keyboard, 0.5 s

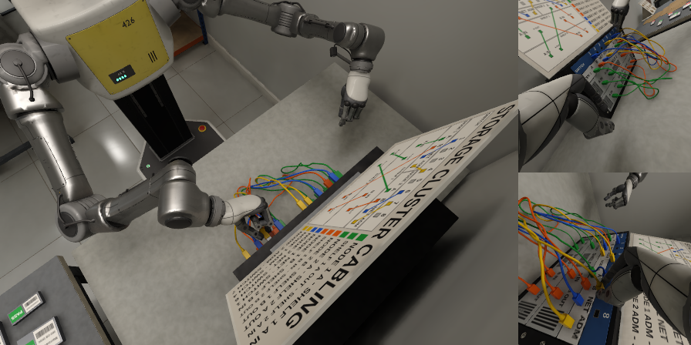R 6 672 117, 45 74 -50, 76 -2 65, 1, tips 16 38 134, 17 61 136, 7 49 68, -12 47 60. L 263 749 497, -8 97 -24, 11 25 96, 14, tips 15 -29 134, 17 -71 136, 7 -47 80, -11 -43 71. Base. Camera 941, -1 93 38, 100 1 0

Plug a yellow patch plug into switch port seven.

R> d4 f2 s6 x1 thumb -1 0 0 L> x1
